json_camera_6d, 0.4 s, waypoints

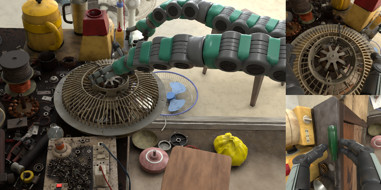R -53 -260 1977, -60 42 69, 79 45 42, 27, tips 0 -23 146, 12 21 146, -12 22 147. L -121 -95 1553, -54 12 83, 71 -46 53, 126, tips 0 93 134, 12 -92 135, -12 -92 135. Camera 1163, 3 -74 -67
{"right": {"position": [-0.053, -0.260, 1.977], "rotation": [0.134, -0.793, 0.595, 0.792, 0.446, 0.416], "gripper": 0.027, "thumb": [0.000, -0.023, 0.146], "index": [0.012, 0.021, 0.146], "middle": [-0.012, 0.022, 0.147]}, "left": {"position": [-0.121, -0.095, 1.553], "rotation": [-0.449, -0.880, -0.158, 0.715, -0.459, 0.528], "gripper": 0.126, "thumb": [0.000, 0.093, 0.134], "index": [0.012, -0.092, 0.135], "middle": [-0.012, -0.092, 0.135]}}

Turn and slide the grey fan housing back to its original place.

{"right": {"position": [-0.054, -0.262, 1.977], "rotation": [0.135, -0.793, 0.594, 0.790, 0.448, 0.419], "gripper": 0.028, "thumb": [0.000, -0.024, 0.146], "index": [0.012, 0.022, 0.146], "middle": [-0.012, 0.022, 0.147]}, "left": {"position": [-0.121, -0.095, 1.553], "rotation": [-0.449, -0.879, -0.158, 0.714, -0.459, 0.528], "gripper": 0.126, "thumb": [0.000, 0.093, 0.134], "index": [0.012, -0.092, 0.135], "middle": [-0.012, -0.092, 0.135]}}
